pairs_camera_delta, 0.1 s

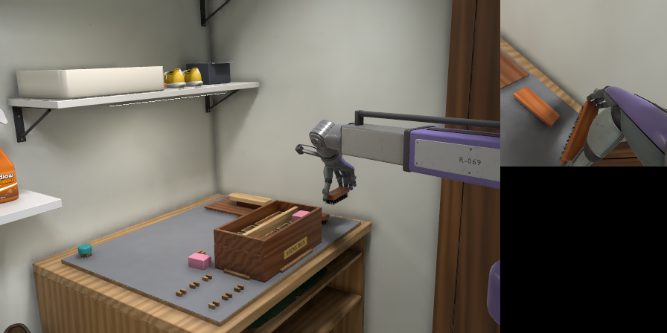R 264 82 1446, 3 98 22, 56 -19 81, 93, tips 16 -19 117, 21 113 114, 4 113 119, -12 115 114, -29 102 98. Base. Camera 535, -3 -97 -22

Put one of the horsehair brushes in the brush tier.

position x=-44 y=-18 z=-29 rotation rx=-0.8 ry=+0.2 rz=+0.6 thumb thumb_x=-2 thumb_y=+7 thumb_z=+2 index index_x=+0 index_y=-9 index_z=+3 middle middle_x=+0 middle_y=-4 middle_z=+0 ring ring_x=+0 ring_y=-1 ring_z=+0 | base forward=+0 left=+0 turn_left=+0.0
